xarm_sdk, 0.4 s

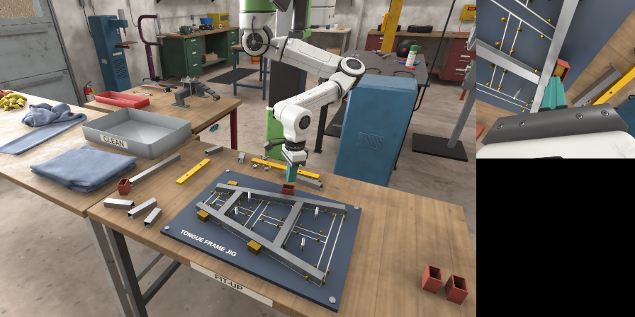R 602 268 110, 0 0 -100, -75 -66 0, 0. Base. Camera 1398 492 658, -76 -42 -50, -47 88 -1
arm.set_servo_cartesian([602.0, 268.3, 110.2, 179.9, 0.1, -48.3])
arm.set_gripper_position(0)
base.move(0.0, 0.0, 0.0)

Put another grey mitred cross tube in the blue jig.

arm.set_servo_cartesian([571.0, 259.9, 108.9, 179.9, 0.0, -58.0])
arm.set_gripper_position(453)
base.move(0.0, -0.1, 0.0)
